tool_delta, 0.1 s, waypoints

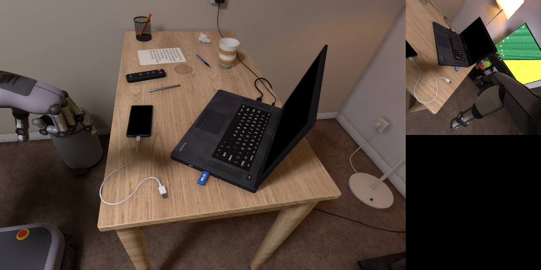R -204 264 252, 0 100 0, 98 0 18, 61, tips 13 -11 103, 13 89 104, 5 37 63, -9 34 56. Camera 522, 5 71 71, 100 -7 0

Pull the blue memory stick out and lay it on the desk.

R500500545500500500501t500500500i501500500m500500500r500500500
